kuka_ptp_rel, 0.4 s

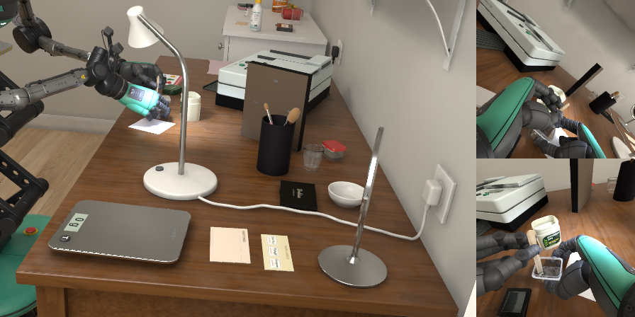R joints 27 25 -52 105 -1 -47 96, 509 47 19, 21 68 -70, 96 -28 2, 32, tips 15 21 124, 24 67 125, 7 68 125, -10 43 56, -22 42 51. L joints 0 32 -29 118 -33 -22 138, 503 70 91, 54 -81 -23, -83 -55 -3, 0, tips 15 -42 124, 24 -54 125, 7 -53 125, -11 -43 56, -22 -42 51. Torso joints 220. Base. Camera 737 -1382 529, 1 91 -41, 100 3 9

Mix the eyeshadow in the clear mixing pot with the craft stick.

R: PTP_REL {A1 0.04, A2 0.04, A3 0.03, A4 0.19, A5 0.03, A6 -0.15, A7 -0.03}
R: GRIP(17.3)
L: PTP_REL {A1 -1.89, A2 -3.92, A3 2.85, A4 -2.07, A5 -5.98, A6 5.26, A7 0.29}
